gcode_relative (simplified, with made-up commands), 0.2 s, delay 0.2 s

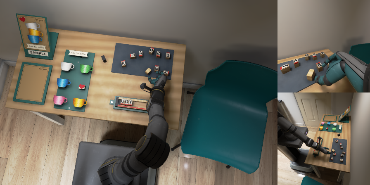R 522 -106 859, 51 48 -72, 68 -73 0, 20, tips 13 16 105, 13 62 105, 5 36 62. Base. Camera 122 -77 2068, 25 2 -97, 13 -99 1

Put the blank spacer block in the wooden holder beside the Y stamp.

G91 G1 X10.9 Y11.3 Z-4.9 A0.0 B0.0 C0.2 S20.1
